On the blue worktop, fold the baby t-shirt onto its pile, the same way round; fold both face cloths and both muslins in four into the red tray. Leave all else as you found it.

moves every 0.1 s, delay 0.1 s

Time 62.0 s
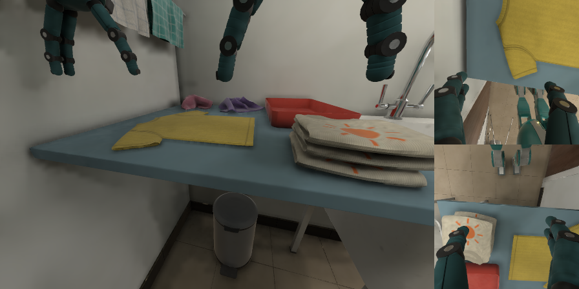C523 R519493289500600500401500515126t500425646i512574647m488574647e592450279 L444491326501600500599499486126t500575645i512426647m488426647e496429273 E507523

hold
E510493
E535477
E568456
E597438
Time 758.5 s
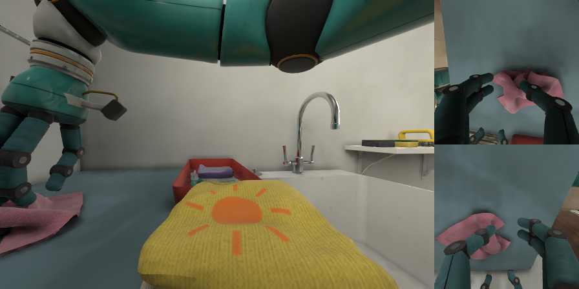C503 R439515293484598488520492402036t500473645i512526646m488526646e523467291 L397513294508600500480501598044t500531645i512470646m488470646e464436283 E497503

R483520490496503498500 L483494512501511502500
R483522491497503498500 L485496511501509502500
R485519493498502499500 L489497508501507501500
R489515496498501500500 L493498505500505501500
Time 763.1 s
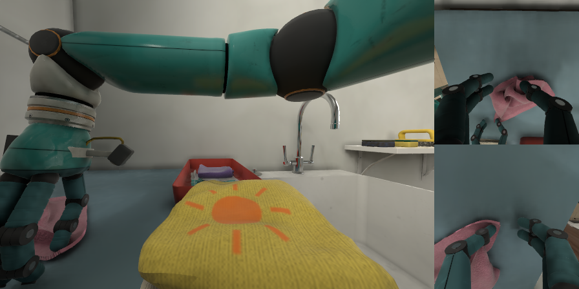C503 R448531288495599484524486404035t500473646i512526646m488526646e526475293 L390510299505600500496500600044t500531645i512470646m488470646e458436284 E497503

R508503504499499498500
R513503507499499497500
R515503510500498497500t500497500
R516503511500498497500
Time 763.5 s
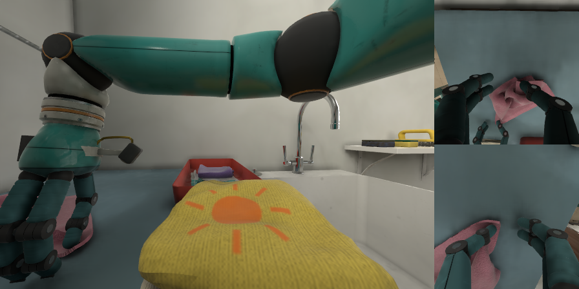C503 R452531290497599484525485404035t500474646i512526646m488526646e528475293 L390510299505600500496500600044t500531645i512470646m488470646e458436284 E497503

R516503511500498497500e510497504
R515502511t500496501
R515502512500499498500
R514502513500499498500
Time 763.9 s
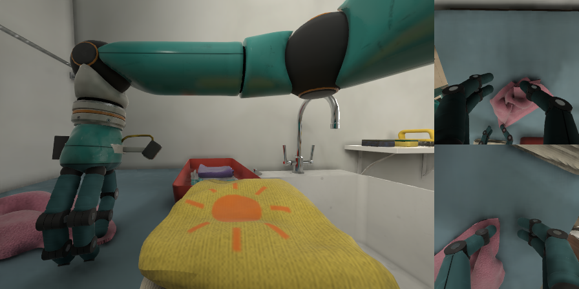C503 R459531295500599485528485405035t500474645i512526646m488526646e533474295 L390510299505600500496500600044t500531645i512470646m488470646e458436284 E497503

R513502514500499498500t500496501
R513503515500500497500
R512503515
R510502512
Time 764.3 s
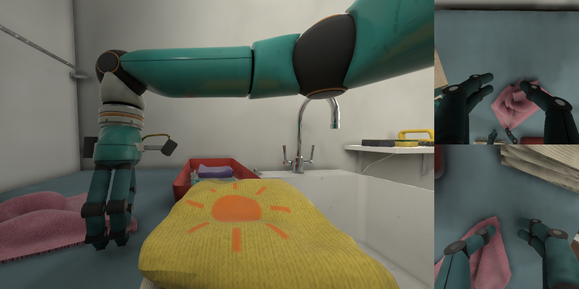C503 R464531301503599485528485405036t500473645i512526646m488526646e536473296 L390510299505600500496500600044t500531645i512470646m488470646e458436284 E497503

R508502509500500499500t500495502
R504503506
hold
R501503501
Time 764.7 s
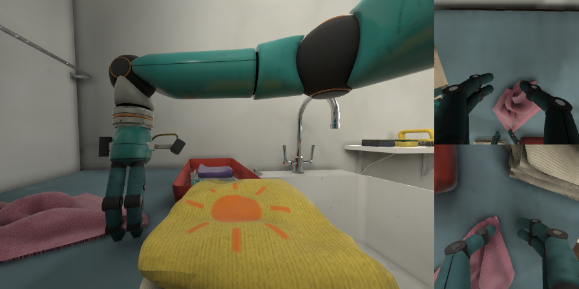C503 R465531303503599486528485405036t500473646i512526646m488526646e537473297 L390510299505600500496500600044t500531645i512470646m488470646e458436284 E497503

hold
R501502501t500492501i500503500m500503500 L500500502
R501494501 L503500508500502500500t500496500i500503500m500503500
R501486501500501499500t500492501 L507499515500504500500t500500501i500501500m500501500e504500499
R500481504501506500500t500496500 L511499524499507500500t500495499i500504499m500504499e504503501
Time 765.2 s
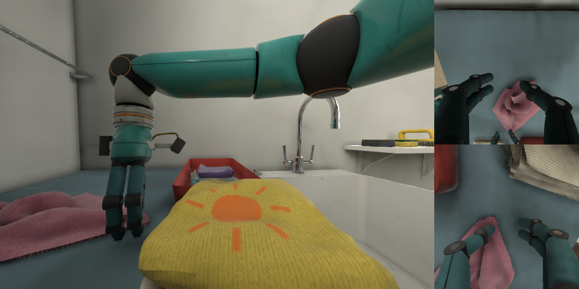C503 R466529303504599486528485405044t500467647i512528646m488528646e537472296 L391510301505600500498500600042t500530645i512471646m488471646e459436284 E497503

R498481507501511501500t500502499 L512500531498509500500t500501500i500499500m500500501e503505502
R498486512501514502500t500504499 L512502534498509500500i500499500m500499500e500509504
R497487518501516502500t500504499 L511500535499509499500m500499500e499509504
R496489521502516502500 L512501534499509499500e498509504
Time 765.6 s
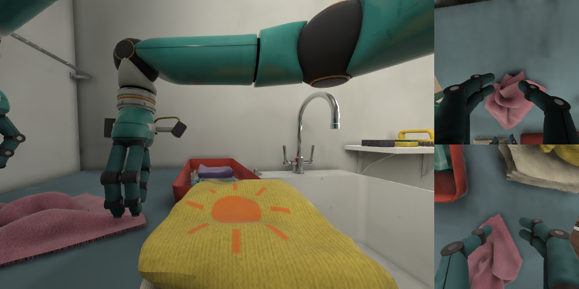C503 R465522306501599487515487402045t500467646i512529646m488529646e538469297 L395510312505600497509503600041t500529645i512471646m488471647e460439285 E497503

R495492521502516501500 L512501533499509500500e495509505
R496492520502516501500t500501500 L513501533499509500500e495508504
R497493518502515502500 L515503533499509500500e493510506
R497495516501515502500 L516507533498509500500e493513506
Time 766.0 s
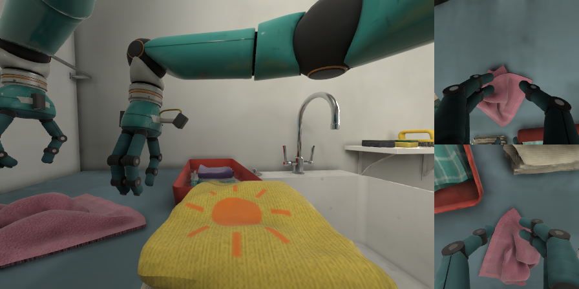C503 R463518316495599490488489401042t500470645i512529646m488529646e536466296 L402511329505600493524505597042t500530645i512471646m488471646e458445288 E497503

R497493516502515502500 L517506533499509500500e491511506
R496494516502515502500 L518508533499509499500
R497497515502514501500 L518510530499508499500
R497498512501511501500 L516509525499507500500
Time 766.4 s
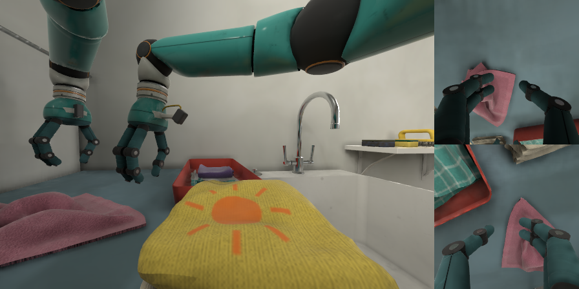C503 R462516323491599493469491405042t500470645i512529646m488529646e536465296 L409513341504599490536508593042t500530645i512471646m488471646e454449290 E497503

R498499509501508501500 L512507518500505500500
R499499505501505501500 L506504510
hold
R501500500500500500500
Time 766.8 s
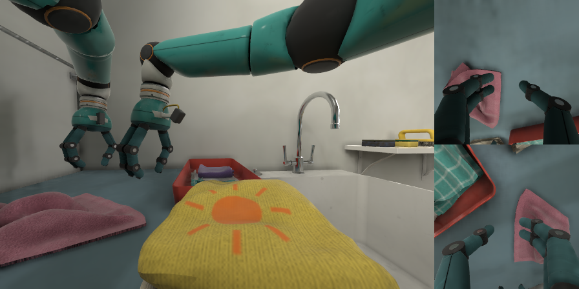C503 R461515327489599496457492410042t500470645i512529646m488529646e534464295 L414516349503599489543508590042t500530645i512471646m488471646e451454292 E497503

hold
B499501499
B492505494
B480513485
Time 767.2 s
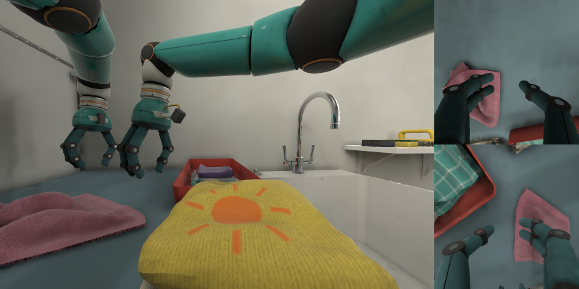C503 R462515327489599496457492410042t500470645i512529646m488529646e534464294 L414516349503599489543508590042t500530645i512471646m488471646e451454291 E497503

B467521475
B460526470
B460526470
R499500500 B467521476
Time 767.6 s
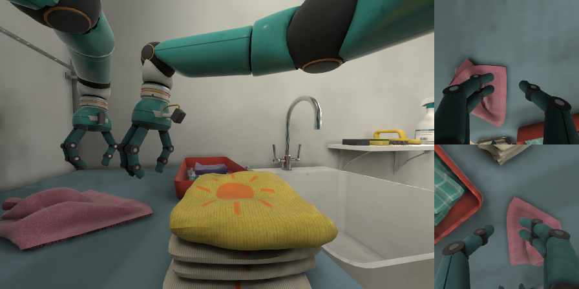C503 R462515327489599496457492410042t500470645i512529646m488529646e535464295 L414516349503599489543508590042t500530645i512471646m488471646e451454292 E497503

B479513485
hold
hold
hold
